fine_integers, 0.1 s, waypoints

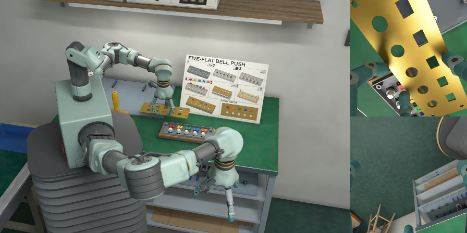R 383 -437 277, 0 0 -100, 0 100 0, 142, tips 0 -82 147, 71 41 147, -71 41 147. L 414 336 80, -1 -3 -100, 49 87 -3, 74, tips 0 60 146, 29 -24 146, -28 -24 145. Base. Camera -16 -1226 1254, 24 76 -60, 95 -30 0
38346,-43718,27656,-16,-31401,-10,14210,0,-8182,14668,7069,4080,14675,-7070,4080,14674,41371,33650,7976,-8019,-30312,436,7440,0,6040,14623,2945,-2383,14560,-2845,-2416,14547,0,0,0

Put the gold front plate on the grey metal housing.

38313,-43646,27672,-17,-31414,-22,14210,0,-8180,14669,7068,4079,14675,-7068,4079,14675,45594,25584,7950,-8006,-30315,498,5941,0,3563,14427,1574,-847,13963,-1624,-904,14032,11,6,-14
